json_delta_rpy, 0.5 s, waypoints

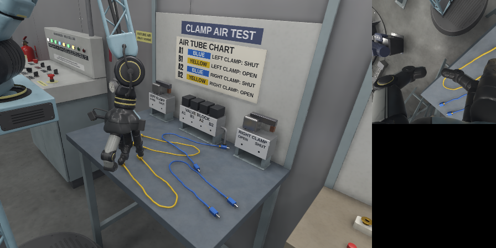R 238 -348 152, -27 -10 -96, 78 56 -28, 32, tips 0 -29 158, 30 123 158, 0 26 160, -30 123 158. Camera -48 -886 577, 66 62 -43, 70 -71 5

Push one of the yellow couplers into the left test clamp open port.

{"arm": {"position": {"x": 118.5, "y": -30.0, "z": -7.3}, "rotation": {"roll": -7.9, "pitch": -4.4, "yaw": 34.9}, "thumb": {"thumb_x": 0.0, "thumb_y": -0.2, "thumb_z": 0.1}, "index": {"index_x": 0.0, "index_y": 2.2, "index_z": -1.5}, "middle": {"middle_x": 0.0, "middle_y": -0.1, "middle_z": 0.4}, "ring": {"ring_x": 0.0, "ring_y": 2.2, "ring_z": -1.6}}}
